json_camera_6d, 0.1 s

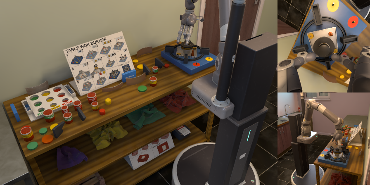R 347 -392 1880, 4 80 59, -44 55 -71, 44, tips 0 -35 158, 30 121 160, 0 33 160, -30 124 157. Base. Camera 1010, -4 -80 -60
{"arm": {"position": [0.347, -0.392, 1.880], "rotation": [0.897, 0.232, -0.375, -0.440, 0.547, -0.712], "gripper": 0.044, "thumb": [0.000, -0.035, 0.158], "index": [0.030, 0.121, 0.160], "middle": [0.000, 0.033, 0.160], "ring": [-0.030, 0.124, 0.157]}, "base": [0.000, 0.000, 0.000]}

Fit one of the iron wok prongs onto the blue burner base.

{"arm": {"position": [0.347, -0.392, 1.880], "rotation": [0.897, 0.232, -0.375, -0.439, 0.547, -0.712], "gripper": 0.048, "thumb": [0.000, -0.039, 0.162], "index": [0.030, 0.124, 0.158], "middle": [0.000, 0.037, 0.164], "ring": [-0.030, 0.123, 0.159]}, "base": [0.000, 0.000, 0.000]}
